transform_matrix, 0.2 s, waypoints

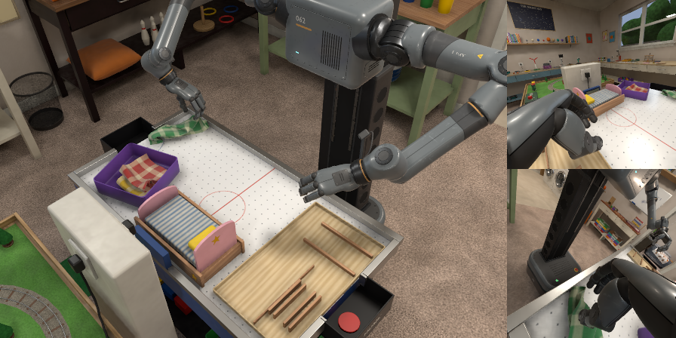R 348 -376 80, -2 0 -100, -36 93 1, 40, tips 17 19 123, 26 75 125, 6 75 125, -15 75 121. L 435 232 176, -2 -59 -81, -93 30 -20, 25, tips 17 -26 123, 25 -67 124, 6 -67 124, -14 -67 121. Base. Camera 1137 750 1070, -50 -52 -69, -70 72 -4
right matrix: -0.933 -0.359 -0.018 0.348 -0.359 0.933 0.003 -0.376 0.015 0.009 -1.000 0.080; gripper: 0.040; thumb: 0.017 0.019 0.123; index: 0.026 0.075 0.125; middle: 0.006 0.075 0.125; ring: -0.015 0.075 0.121
left matrix: -0.365 -0.931 -0.018 0.435 -0.748 0.305 -0.590 0.232 0.554 -0.202 -0.807 0.176; gripper: 0.025; thumb: 0.017 -0.026 0.123; index: 0.025 -0.067 0.124; middle: 0.006 -0.067 0.124; ring: -0.014 -0.067 0.121
base: 0.000 0.000 0.000

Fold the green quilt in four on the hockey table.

right matrix: -0.935 -0.355 -0.014 0.352 -0.356 0.935 0.005 -0.374 0.011 0.010 -1.000 0.073; thumb: 0.017 0.018 0.123; middle: 0.006 0.075 0.124
left matrix: -0.364 -0.931 -0.013 0.435 -0.751 0.302 -0.587 0.233 0.551 -0.204 -0.809 0.176; ring: -0.015 -0.068 0.121
